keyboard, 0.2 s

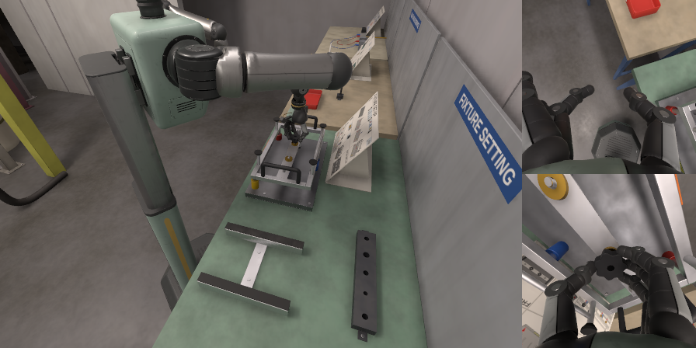R 146 630 977, 1 100 2, -66 -1 75, 40, tips 0 -27 145, 23 20 145, 0 30 147, -23 20 145. L -90 529 1338, 39 81 44, 76 -2 -65, 44, tips 0 31 145, 23 -102 129, 0 -30 147, -23 -100 132. Base. Camera 772, -1 66 75, 100 2 0

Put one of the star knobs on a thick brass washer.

R> a1 s1 e24 x15
